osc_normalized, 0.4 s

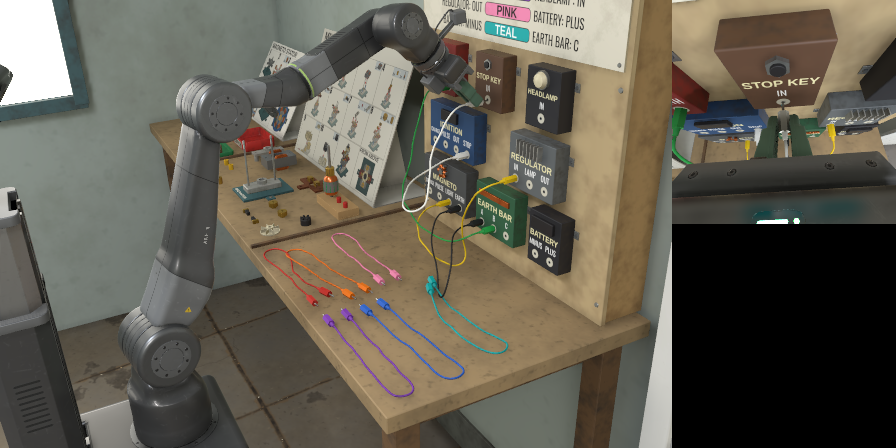R 740 25 1174, 71 0 -71, 1 -100 0, 13. Base. Camera -46 -1096 1541, 36 83 -42, 91 -42 -6

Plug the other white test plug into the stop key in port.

[0.060, 0.000, 0.002, -0.001, 0.004, -0.001, 0.99, 0.000, 0.000, 0.000]
